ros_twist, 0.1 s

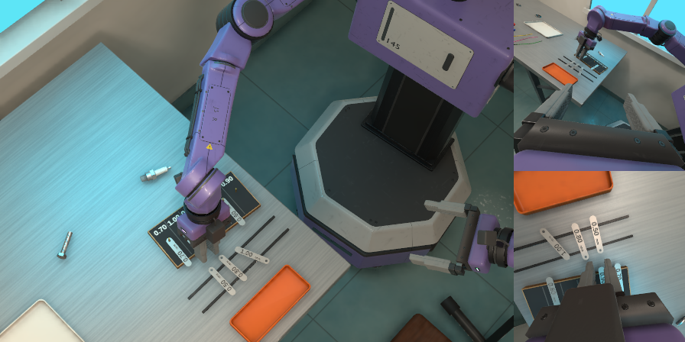R 701 -114 42, 19 22 -96, 96 -23 14, 20. L 487 218 225, 23 -88 -42, -94 -31 13, 94. Camera 1159 240 1654, -37 -21 -90, -59 81 5

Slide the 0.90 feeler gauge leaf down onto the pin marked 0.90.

right_twist: {linear: {x: 0.006, y: -0.006, z: -0.032}, angular: {x: 0.00, y: 0.01, z: -0.09}}
right_gripper: {position: 0.020}
left_twist: {linear: {x: 0.000, y: 0.000, z: 0.000}, angular: {x: 0.00, y: 0.00, z: 0.00}}
left_gripper: {position: 0.094}
